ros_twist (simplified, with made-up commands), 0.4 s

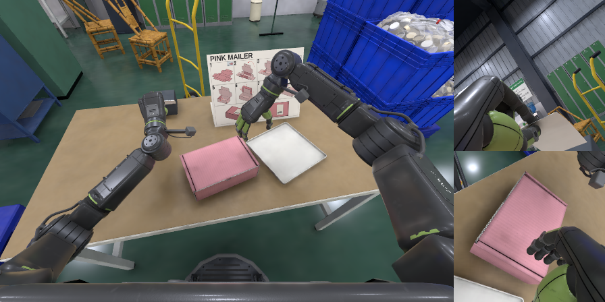R 526 -103 950, 5 -17 -98, -38 91 -18, 75, tips 15 2 124, 21 92 125, 4 92 126, -12 92 122, -28 93 108. L 636 236 996, 85 19 -50, -48 -14 -87, 0, tips 16 -41 123, 17 -52 124, 6 -45 62, -10 -42 56, -22 -42 51. Base. Head 0 52. Camera 99 1 1394, 61 0 -79, 0 -100 0

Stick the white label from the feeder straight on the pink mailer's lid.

right_twist: {linear: {x: 0.000, y: -0.001, z: 0.000}, angular: {x: 0.00, y: 0.00, z: 0.00}}
right_gripper: {position: 0.075}
right_thumb: {thumb_x: 0.000, thumb_y: 0.000, thumb_z: 0.000}
right_index: {index_x: 0.000, index_y: 0.000, index_z: 0.000}
right_middle: {middle_x: 0.000, middle_y: 0.000, middle_z: 0.000}
right_ring: {ring_x: 0.000, ring_y: 0.000, ring_z: 0.000}
right_little: {little_x: 0.000, little_y: 0.000, little_z: 0.000}
left_twist: {linear: {x: -0.153, y: -0.173, z: -0.004}, angular: {x: -0.09, y: -0.02, z: 0.20}}
left_gripper: {position: 0.000}
left_thumb: {thumb_x: 0.000, thumb_y: 0.000, thumb_z: 0.000}
left_index: {index_x: 0.000, index_y: 0.000, index_z: 0.000}
left_middle: {middle_x: 0.000, middle_y: 0.000, middle_z: 0.000}
left_ring: {ring_x: 0.000, ring_y: 0.000, ring_z: 0.000}
left_little: {little_x: 0.000, little_y: 0.000, little_z: 0.000}
cmd_vel: {linear: {x: 0.000, y: 0.000}, angular: {z: 0.000}}
head: {pan: 0.00, tilt: 0.00}
